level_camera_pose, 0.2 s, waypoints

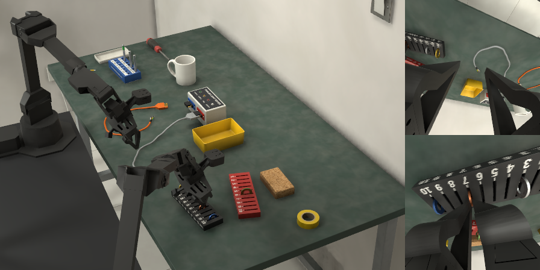R -48 1253 1503, 29 94 17, -52 0 85, 2. L -250 1129 1643, 30 94 18, -51 0 86, 40. Camera 1292, -2 56 83, 100 4 0
R488813626529594517448500585002 L437782661530594518449500586040

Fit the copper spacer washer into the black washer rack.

R488809626529594517448500585000 L438782661
